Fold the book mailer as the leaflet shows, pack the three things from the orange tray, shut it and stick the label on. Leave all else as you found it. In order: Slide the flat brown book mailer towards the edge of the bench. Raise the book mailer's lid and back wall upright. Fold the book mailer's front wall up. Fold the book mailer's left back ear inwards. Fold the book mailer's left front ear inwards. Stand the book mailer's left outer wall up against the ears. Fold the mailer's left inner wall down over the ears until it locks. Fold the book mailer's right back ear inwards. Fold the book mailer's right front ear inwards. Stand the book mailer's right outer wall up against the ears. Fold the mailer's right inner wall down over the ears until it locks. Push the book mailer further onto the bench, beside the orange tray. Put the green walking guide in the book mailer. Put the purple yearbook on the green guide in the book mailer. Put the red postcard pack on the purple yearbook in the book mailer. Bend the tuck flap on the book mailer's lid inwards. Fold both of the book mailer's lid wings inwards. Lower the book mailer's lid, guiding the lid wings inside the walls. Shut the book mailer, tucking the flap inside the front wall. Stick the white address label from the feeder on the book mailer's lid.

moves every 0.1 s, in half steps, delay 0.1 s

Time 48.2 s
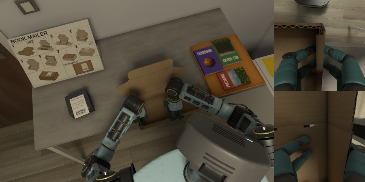C563 R528769351505598481524480405049t518470629i519536631m481537631r481474629e591725325 L480767346497599510405500470004t518511628i519490628m481490628r481510629e442728279

L502464493549500517500t500499500i500504499m500507497r500493497
L504458492556502519500t500499500i500504498r500494497
L505456491559502522500t501500500i500503499m500507497r500495498
L507456489560502523500t500501500m500506497r500496498
L507458489557502526500
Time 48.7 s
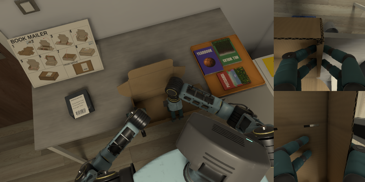C563 R528769351505598481523480405049t518470629i519536631m481537631r481474629e591725325 L481760346485589543404499470007t519512629i519488629m481489629r481510629e437728271

L509468492539504533500i500503499m500505498r500496499
L510480497522504539500t500497500i500506498m500505499r500495499
L511492501504502546500r500498500
L511500504498502548500r500498500
L508508504495500535500t500497499i500506498m500503499r500497499
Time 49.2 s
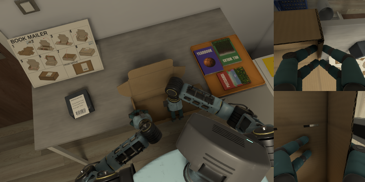C563 R528769351505598481523480405049t518470629i519536631m481537631r481474629e591725326 L482754345467572561406481471007t519512630i519489629m481493628r481507628e437728269

L505516503496500521500t500496499
L503522503495500509500r500497499
L501526504493498501500
L499524506490496498500t500495498
L499522506486496496500i500505499m500503499
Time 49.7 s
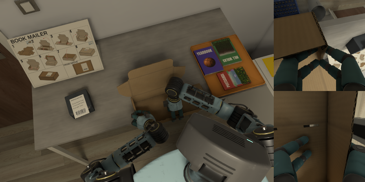C563 R528769351505598481523481405050t518470629i519536631m481537631r481474629e591725326 L482757345458569559409469472006t519512630i519490629m481493628r481507628e441729273

L498522507479494494500
Rt500497502i500495500m500494500r500495502 L496522508475494492500
Rt500493502i500502500m500501500r500489502 L496524508471492490500
Rt500497502i500495500m500495500r500495501 L495526509471492490500
L496526508477494490500
